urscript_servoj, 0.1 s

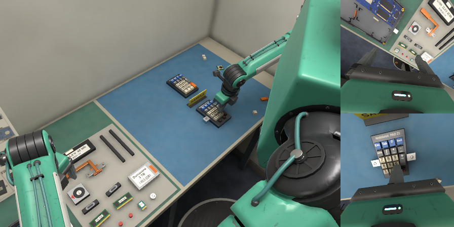R joints -20 61 -33 122 28 -67 74, 269 -359 51, 8 -3 -100, -41 -91 0, 0. L joints 46 49 -52 103 64 -97 42, 561 309 256, 0 0 -100, 0 -100 0, 110. Torso joints 870. Base. Camera 214 486 943, 21 -62 -76, -92 -39 6
servoj([-0.3488, 1.0651, -0.5702, 2.1363, 0.4895, -1.1616, 1.2999]) # right
rq_move(255) # right
servoj([0.7984, 0.8639, -0.9062, 1.7940, 1.1166, -1.6946, 0.7369]) # left
rq_move(0) # left
set_torso([0.870])
set_base([0.000, 0.000, 0.0000])

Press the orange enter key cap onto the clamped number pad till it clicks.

servoj([-0.4398, 1.1404, -0.5160, 2.1797, 0.4808, -1.1088, 1.3865]) # right
servoj([0.7969, 0.8646, -0.9065, 1.7956, 1.1155, -1.6934, 0.7380]) # left
set_torso([0.871])
set_base([0.000, 0.000, -0.0006])
